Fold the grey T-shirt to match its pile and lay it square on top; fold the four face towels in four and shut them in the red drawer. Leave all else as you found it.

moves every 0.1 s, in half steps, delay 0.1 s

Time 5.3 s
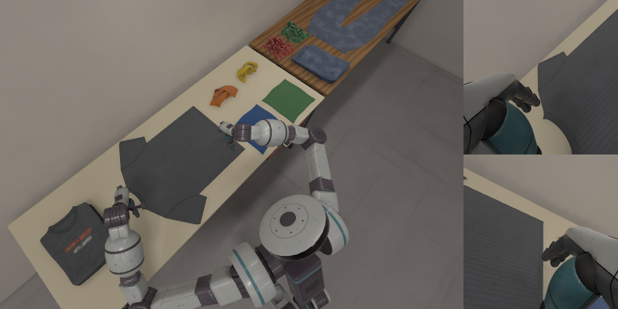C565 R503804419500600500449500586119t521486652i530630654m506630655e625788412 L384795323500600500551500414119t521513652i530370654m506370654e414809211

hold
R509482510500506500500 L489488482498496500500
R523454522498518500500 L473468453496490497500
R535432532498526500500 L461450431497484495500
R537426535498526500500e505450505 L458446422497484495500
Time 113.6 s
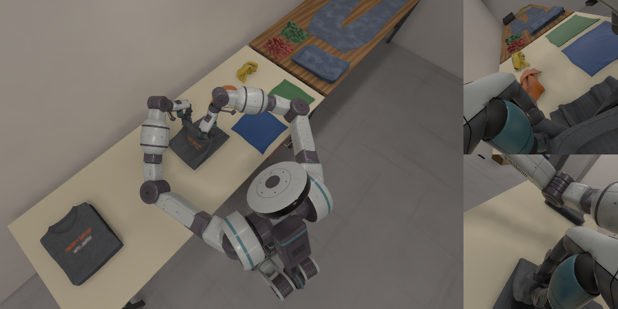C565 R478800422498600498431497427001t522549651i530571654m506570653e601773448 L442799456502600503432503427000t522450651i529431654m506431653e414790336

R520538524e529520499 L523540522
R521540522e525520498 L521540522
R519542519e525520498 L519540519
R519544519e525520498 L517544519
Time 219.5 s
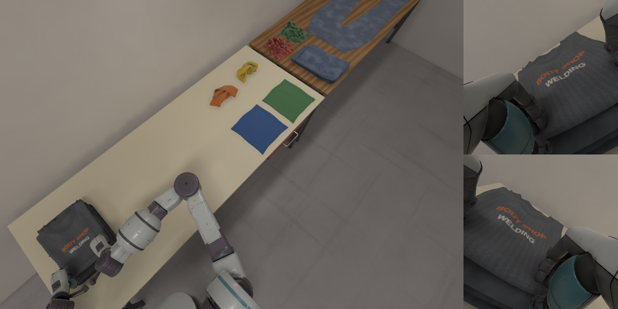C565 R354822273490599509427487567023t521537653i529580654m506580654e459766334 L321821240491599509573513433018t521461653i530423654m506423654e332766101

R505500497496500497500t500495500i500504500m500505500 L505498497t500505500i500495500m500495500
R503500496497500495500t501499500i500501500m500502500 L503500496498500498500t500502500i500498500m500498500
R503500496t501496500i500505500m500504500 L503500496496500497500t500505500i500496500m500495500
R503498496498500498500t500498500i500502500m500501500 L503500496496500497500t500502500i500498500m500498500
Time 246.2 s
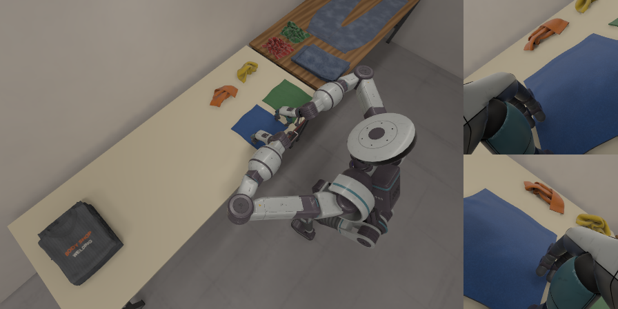C565 R596833467498600502427497568048t521524653i530592655m506592654e712777515 L557832426498600502573503432048t522476653i530408655m506408655e518765308

R500530498 L500528500
R500522500 L502522500
R500518500 L500520500
R500516500e500502500 L500516500
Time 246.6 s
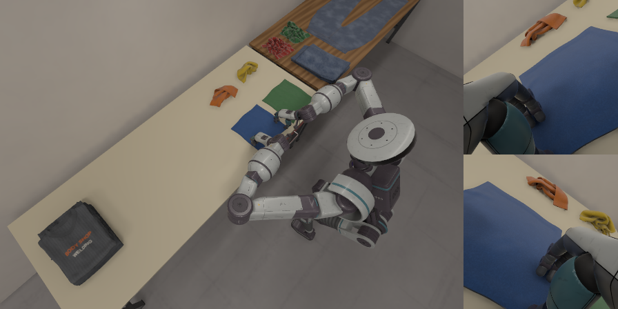C565 R596838467498600502427497568048t521524653i530592655m506592654e712780515 L558837426498600502573503432048t522476653i530408655m506408655e518768308

hold
R500508500
Lt500501501
Rt500499501
Ri500499500
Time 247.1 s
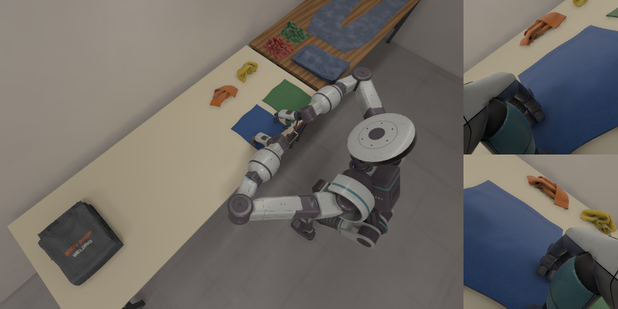C565 R596839467498600502427497568047t521524653i530593655m506592654e712780515 L558838426498600502573503432047t521476653i530408655m506408655e518769309

R497506504t501504500i500496499m500499500 L496508501t500496500i500504500m500502500
R495506503t501508499i500493499m500497500 L495508503t501491499i500507499m500504499
R495508505t501512498i500492499m500496499 L493508505t501488498i500508499m500505499
R495506505t501511498i500493499m500496499 Lt501488498i500507499m500505499
R495506505t501508499m500496500 L493506503t501491498i500505499m500504499
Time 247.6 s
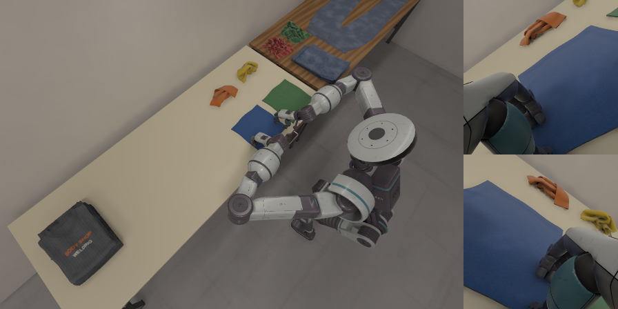C565 R595839467498600502427497568037t522531652i530586654m506590654e711780515 L557838427498600502573503432037t522469653i530414654m506411654e518769309

R495504505t500505499i500496499m500496500 L495506503i500504499m500504500
R495504505t500504500i500496500 L495504503t500496500i500504500m500503500
Rt500504500i500496500m500497500 L495504503t500497500m500502500
R497504504 L495504503t500497500i500503500m500502500
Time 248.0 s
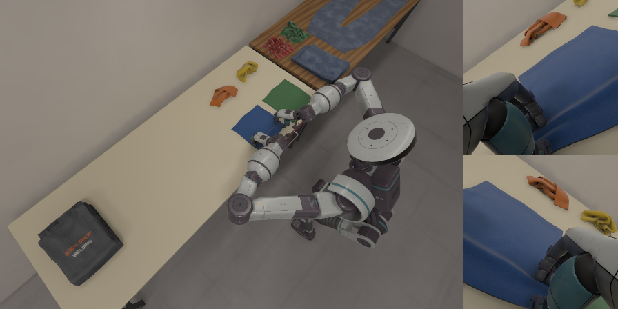C565 R594839468498600502427497568024t522539651i530581653m506585653e711780515 L556838427498600502573503432023t522461651i530419653m506417653e518769309

R495504505t500504500i500497500m500497500 L495504503t500496499i500503499m500503500
R495504505i500496500m500497500 L495504505i500503499m500503500
R495504503t500503499m500497500 Lt500497500i500503500
R497504504t500504499i500497499m500497500 L495504503m500502500
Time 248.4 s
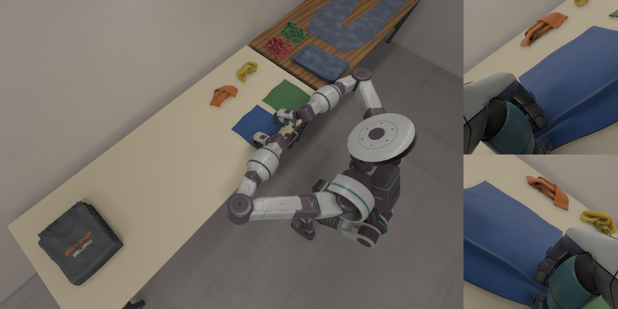C565 R594839469498600502427497568015t522543651i530577653m506581653e711781515 L556838428498600502573503432015t523457650i530423653m506420653e518769309

R495504505i500497499m500497500 L495502503t500498500
R495504505 L493504505t500497500i500502500m500502501
R493502505t500502500i500498500 L493504507i500502500
R495502505t500502500m500499500 Lt500497500i500502500m500502500
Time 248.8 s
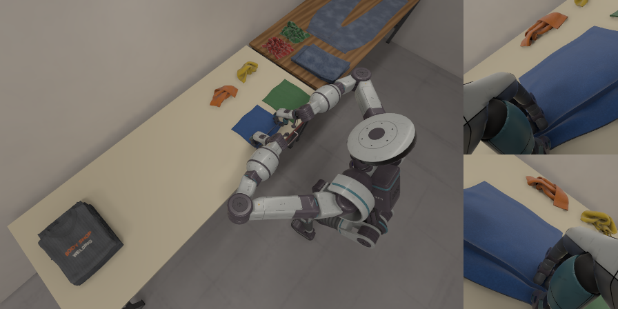C565 R593839469498600502427497568009t523545650i530574652m506577653e711781515 L555838429498600502573503432011t523455651i530425653m506423653e518769309

Rt500502500i500498500 L497504504t500497500i500502500m500502500
Rt500503500i500497500m500498500 Li500502500
Lt500497499i500503499m500502500
Lt500497499m500502500
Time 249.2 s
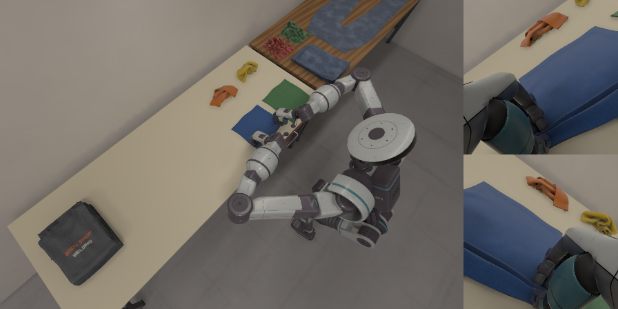C565 R592839470498600502427497568006t522547651i530572653m506576653e711781515 L554838429498600502573503432006t523453651i530427653m506426653e518769310

Rt500503499i499496499m500498500 Li500503499
Rt500504499m500498500
hold
Rm500498500 Lt500497500m500501500
Ri500496499
R498502502 L498502502
R495492503t500504499 L495492503t500496499i500504500m500502500e500488500
R493482505i500496499m500499500 L493482505
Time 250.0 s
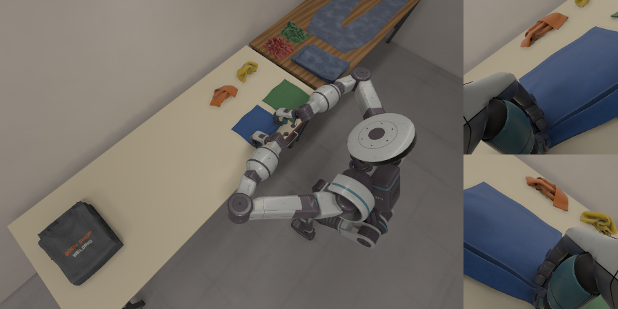C565 R592839470498600502427497568003t522548651i529571653m506573653e711781515 L554838429498600502573503432004t523452651i530428653m506427653e518769310

R492472509 L493472507t500495499i499505499
R492470509t500505499i500495499m500498500 L493472507m500503499
R490470511 L490470511t500494498i500505498
R488474510e492482501 L486472512
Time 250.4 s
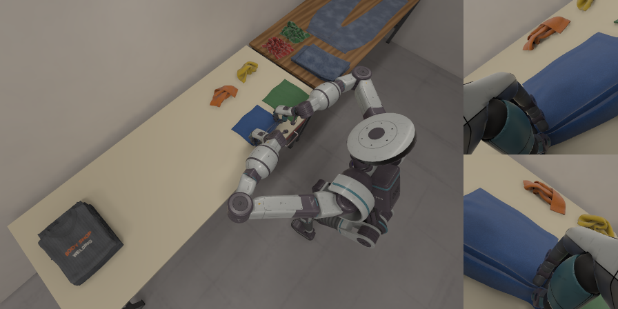C565 R591834472498600502427497568003t522548651i529571654m506572654e710778515 L553833431498600502573503432003t522452652i529429654m506429654e518766310

R486474514t500506498i500494498m500498499e492480501 L484474513t500494498
R483474515 L484476513
R483476515 L485476516
R483478515 L483478515e501484506
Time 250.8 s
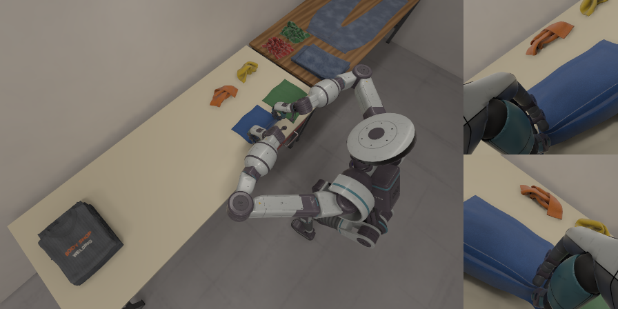C565 R587829474498600502427497568002t522548651i530570654m506571653e709775515 L549827434498600502573503432003t523452651i530429653m506429653e518764310

R481480519 L481480517e501484506
R481482519 L481482517e501490508
R481486519 L481486519e500492510
R479488519 L479488519
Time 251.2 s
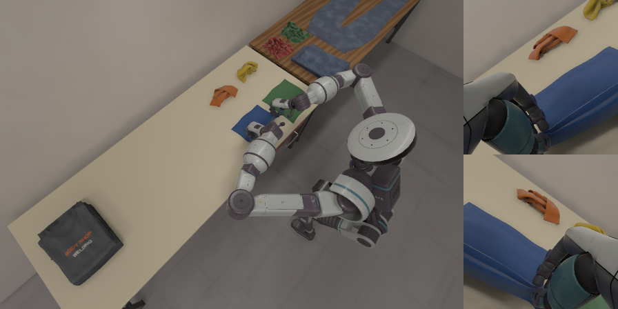C565 R584825478498600502427497568002t522548651i530570654m506571653e707773515 L546823437498600502573503432003t523452651i530429653m506429653e518761312

R476488520 L478488521
R478494521 L479494519
R478496521 L478498521
R478498521 L478500521
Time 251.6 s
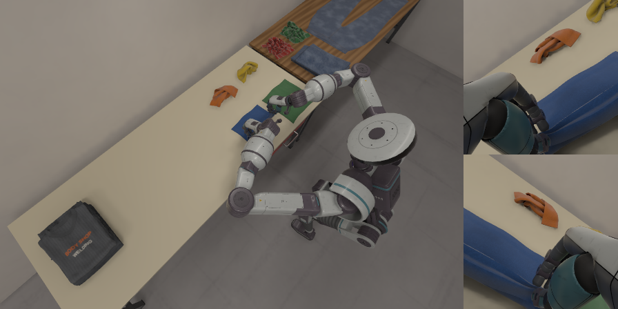C565 R579823482498600502427497568002t522548651i530570654m506571653e704772515 L541822441498600502573503432003t523452651i530429653m506429653e518760314

R479502519 L479502519
R478504521e490498500 L479504519
R481508519500500502500e490498500 L479506519e503500509
R481508519 L481510519e500498512
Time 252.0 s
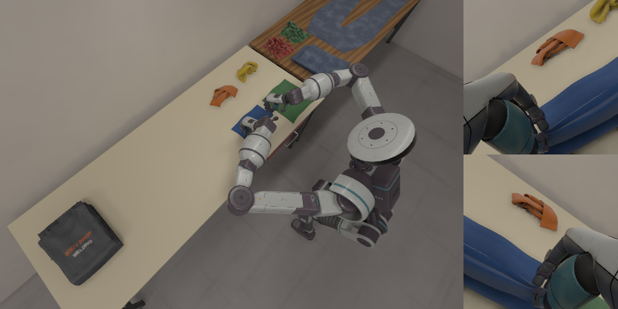C565 R575823486498600502427497568002t522548651i530570654m506571653e702773515 L537822445498600502573503432003t523452651i530429653m506429653e518761316

R481512517 L481510517
R481514517 L483516515
R483518517 L483516515
R485520516 L484520513
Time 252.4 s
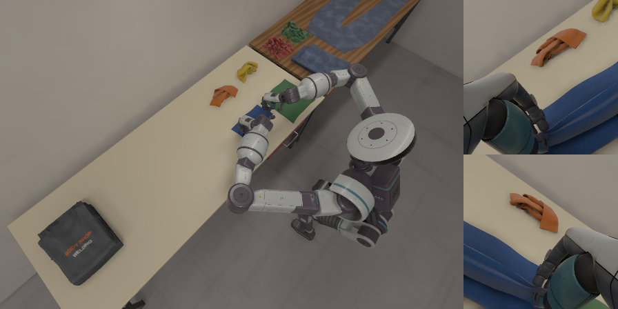C565 R571826490497600502427497568002t522548651i530570654m506571653e700773515 L533825449498600502573503432003t523452651i530429653m506429653e518761319

R486522514 L486522514
R486522512 L488522512
R488524512 L488524510
R490526511 L490526509
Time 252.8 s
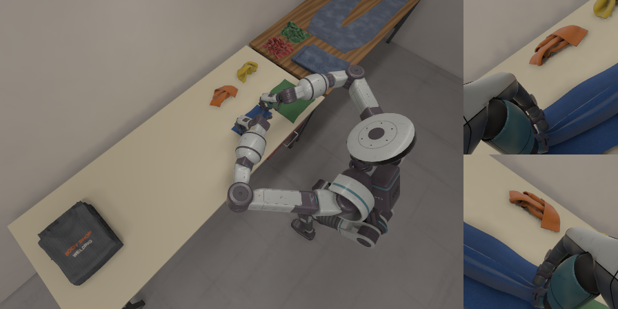C565 R568830493498600502427497568002t522548651i530570654m506571653e698776515 L530829452498600502573503432003t523452651i530429653m506429653e518764321

R493526507e494506499 L493526507e501508506
R495524507 L493524507e499506504
R497514504 L495516503
R500508502
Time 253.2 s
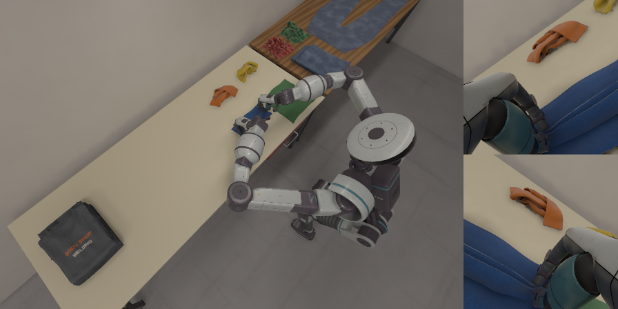C565 R566835494497600502427497568002t522548651i530570654m506571653e697777514 L529834453498600502573503432003t523452651i530429653m506429653e518766322

hold
hold
hold
hold
R498500502502500500500t500505499i500496499m500499500 L498500502502500502500t500495499i499504499
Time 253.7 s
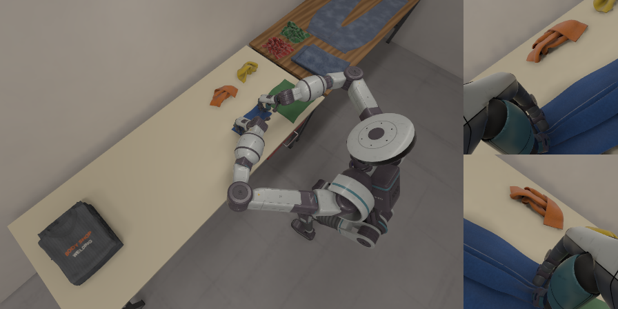C565 R566836494497600502427496568002t522548651i530570654m506571653e697778514 L529834453498600502573503432003t523452651i530429653m506429653e518766322

Rt500500501i500499499m500501500 Lt499500500i500501500m500499500
R495500503502500502500t499492502i500506501m500506501 L495500503502500502500t499509501i500494501m500493501
R497500504502500502500t499493502i500504501m500503501 L495500503504500503500t499507502i500497501m500496501
R497500506504500503500t499490501i500507501m500505501 L497500504t499510502i500494501m500494501
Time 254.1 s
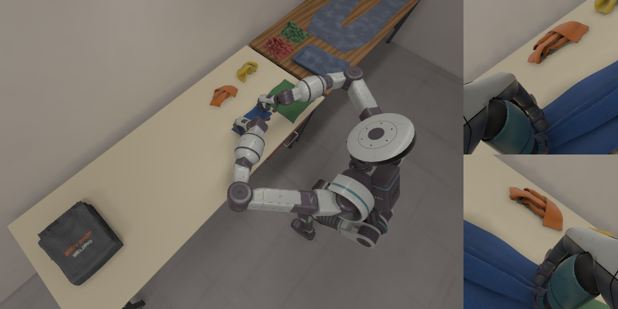C565 R565836495496600503427495568009t522544653i530573654m506575654e697778514 L528834454496600503573505432011t522456652i530426654m506425654e518766322

R495500503504500503500t500497500i500501500m500501500 L497500504504500503500t500504501i500498500m500498500
R495500503503500505500t500496500i500504500m500504500 L495500503t500505500i500495500m500496500
R495500503t501500500i500501500m500501500 L495500503502500502500t500500499i500499500m500501500
R497498504502500502500t500496500i500504500m500504500 L495500503501500504500t500503500i500497500m500497500
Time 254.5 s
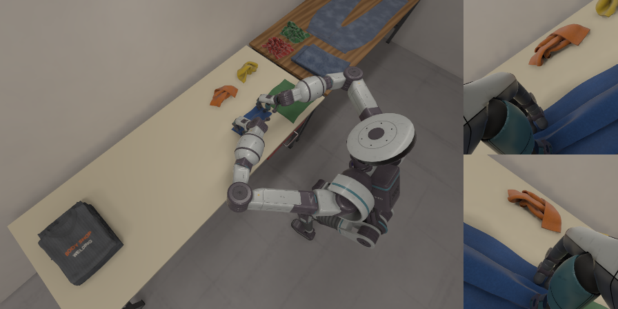C565 R565836496494600506427492568019t521538653i530578655m506578654e697779514 L527834454495600506573508432022t521463653i530421655m506421654e518767322

R495498503502500502500t500499500i500501500m500501500 L497500504503500505500t500501500i500499500m500499500
R495500503504500503500t500496500i500504500m500504500 L497500504t500505500i500496500m500495500
R495500503504500503500t500499500i500501500m500501500 L495500503504500503500t500501500i500499500m500499500
R497500504504500503500t500496500i500504500m500504500 L495500503t500504500i500496500m500496500
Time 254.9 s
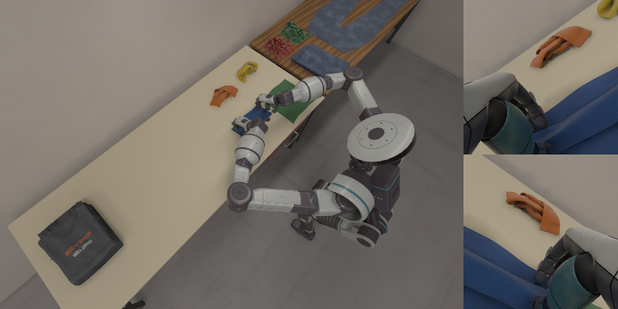C565 R564835497493599507427490568025t521535653i530581655m506581654e697779514 L526834455492599507573511432028t521466653i530418655m506418654e518768322

R497500504501500504500t500499500i500501500m500501500 L495500503502500502500t500501500i500499500m500499500
R497500504501500504500t500496500i500504500m500504500 L495498503502500502500t500504500i500496500m500496500
R497500504502500502500t500493500i500506500m500506500 L497500504504500503500t500507500i500493500m500493500
Rt500492500i500508500m500508500 Lt500507500i500493500m500493500
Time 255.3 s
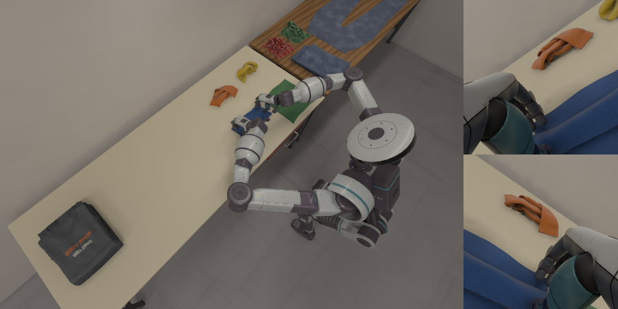C565 R563835497490599509427487567032t521532653i530584655m506585654e697780514 L525834456491599509573513432034t521469653i530415655m506415654e518768322

R498502500502500500500
hold
R500500500 Lt501502500
hold
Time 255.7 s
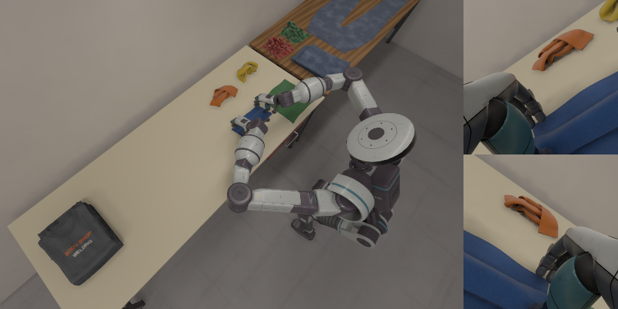C565 R563835497490599510427486567045t521526653i530591655m506592654e697780514 L525834456490599510573514433045t521475653i530409655m506409655e518769322

hold
R502500500
Lt500501500
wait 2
R493502505 L493502507
R488504512 L486504512
R483504515 L483504515e502496514
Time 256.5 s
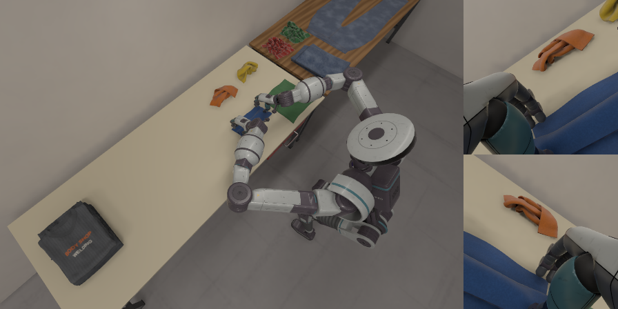C565 R562835498490599510427486567045t521525653i530591655m506592654e697780514 L524834457490599510573514433047t521476653i530409655m506409655e518769322

R483504515 L483504515e502494514
R481500515 L483500517
R483500515t501499500 L483502515
R483500517e486496498 L483500517
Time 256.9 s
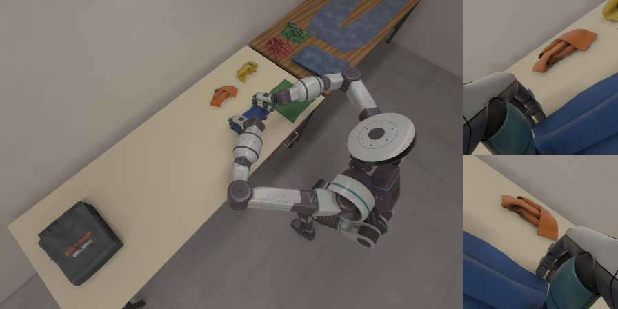C565 R559836501490599509427486567046t521525653i530591655m506592654e695780514 L521835460490599510573514433047t521476653i530409655m506409655e518768325

R483500515e486496498 L483502515
R483500515e486498498 L483500515t500499501
R483500515e486500498 L481502515
R483500515e486500498 L483500515
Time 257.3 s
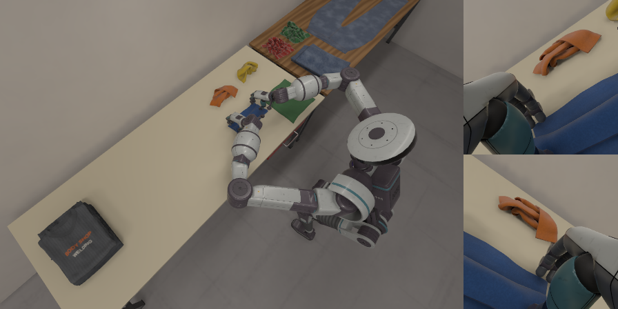C565 R555836505490599510427486567046t522524653i530591655m506592654e692780514 L518835463490599510573514433047t521476654i530409655m506409655e518768327

R483500515e486500498 L483502515
R483500515e486500498 L483500517t500499499
R483498517e488500498 L481500517
R483496515t500501500e488498498 L483496515t500499499
